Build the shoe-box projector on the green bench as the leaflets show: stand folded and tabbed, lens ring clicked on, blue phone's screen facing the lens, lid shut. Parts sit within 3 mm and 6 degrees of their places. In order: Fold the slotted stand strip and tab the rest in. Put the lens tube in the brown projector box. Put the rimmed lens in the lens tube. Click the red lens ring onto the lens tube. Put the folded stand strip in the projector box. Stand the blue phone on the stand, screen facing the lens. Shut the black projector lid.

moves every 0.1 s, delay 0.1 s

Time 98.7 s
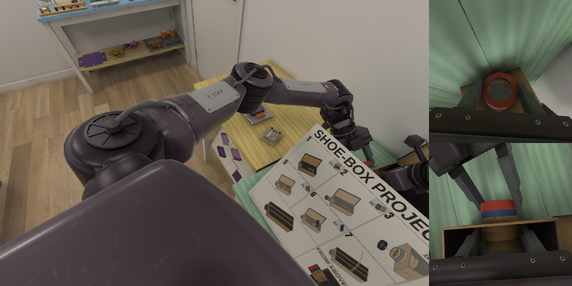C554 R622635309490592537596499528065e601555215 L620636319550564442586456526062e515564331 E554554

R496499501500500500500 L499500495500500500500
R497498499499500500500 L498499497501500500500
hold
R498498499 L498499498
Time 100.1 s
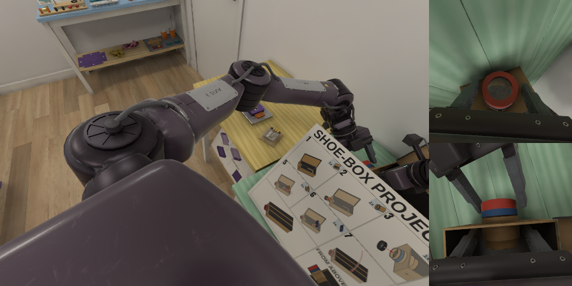C554 R621635308490593536596499528076e600554215 L619635318550565443586456526075e513564332 E554554

R500472494502499501500 L484473516
R500471495504499504500 L477458510
R497469492510495505500 L475450505501500497500
R493466487518488503500 L479450502501500492500
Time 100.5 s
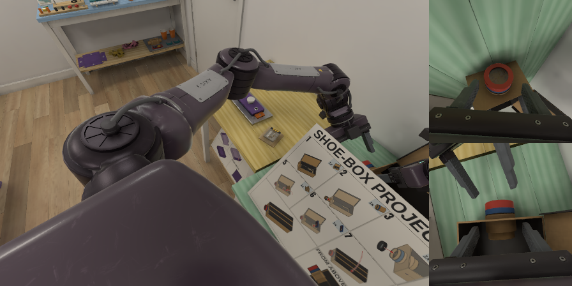C554 R621624307487592538596501529076e602550211 L613624324550565443586456526075e505558339 E554554

R485461484522482497500 L486449498504502487500
R472456487521478487500 L492443495510506481500
R468458491517480482500 L497441491515513482500
R474466494511485484500 L502445486518522488500e516460495
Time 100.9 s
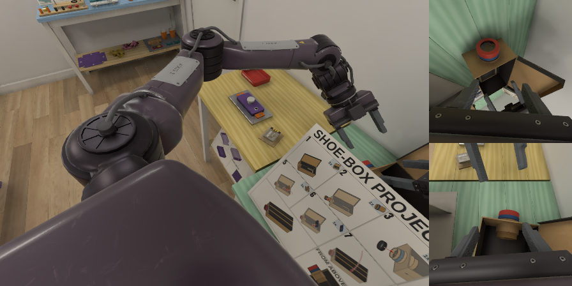C554 R614607302481578559585483551076e607550188 L606601324561558446576438518075e487553347 E554554

R485479496506491489500 L505454484518525495500e533453486
L503465487514521500500
R499499498500499500500 L500477491508514502500
R499499499500499500500 L498488496503506501500
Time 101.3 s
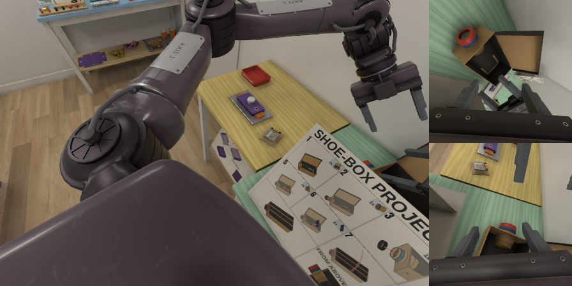C554 R607597300485575565571463559076e608547181 L608582319551565443568430481075e496535343 E554554

hold
L497500500500500500500
hold
hold
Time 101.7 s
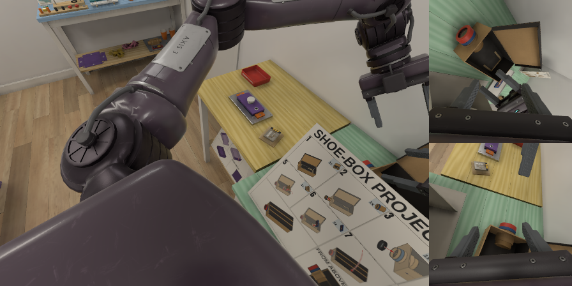C554 R607597300484575565571463560076e608547180 L607577318545568442567432471075e498532341 E554554

hold
R500500499
L499499500
hold
hold
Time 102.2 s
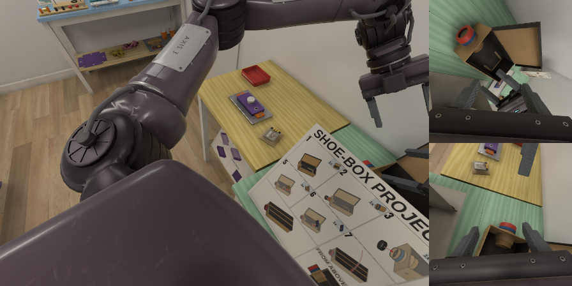C554 R607597300484575565571463560076e608547180 L607578318545568442567432471075e499532341 E554554

hold
B500498500
B499491499
R500499499 B498482498
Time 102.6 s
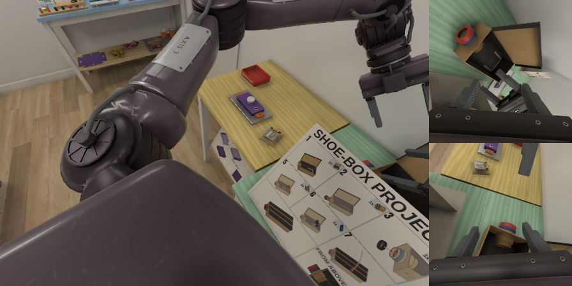C554 R607597300484575565571463560076e608547180 L607578318545568442567432471075e499532341 E554554

B497472497
B497463496
B496455495
B495449494
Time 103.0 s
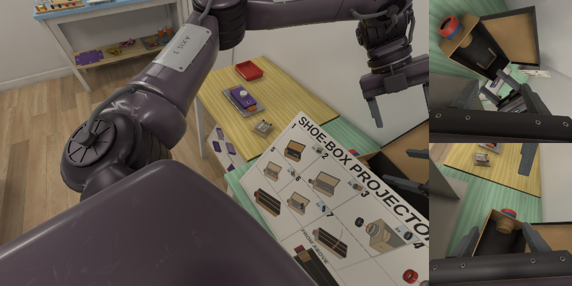C554 R608597300484575565571463560076e607547182 L608577317545568442567432471075e498532343 E554554

B494444494
B494440494
B493438493
B493437493
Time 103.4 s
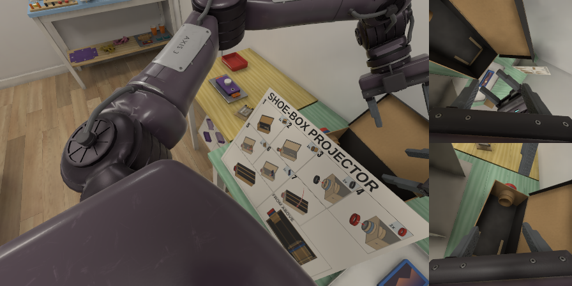C554 R607597300484575565571463560076e608547180 L607578318545568442567432471075e499532341 E554554

B494436493
B494438493
L500500499 B494442494
B494446494
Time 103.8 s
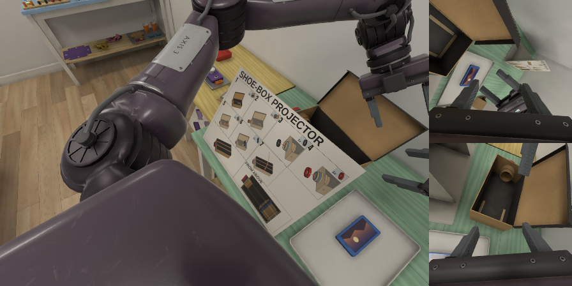C554 R607597300484574565571463560076e606547184 L607578318545569442567432471075e496532345 E554554

B495452495
B496459495
B497467496
B498476497
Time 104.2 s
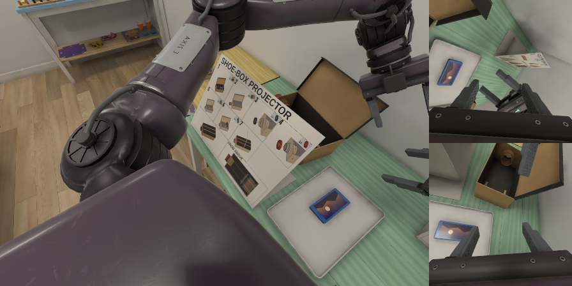C554 R607597300484574565571463560076e606547183 L607578318545569443567432471075e497532344 E554554

B499485499
B499494500
hold
hold
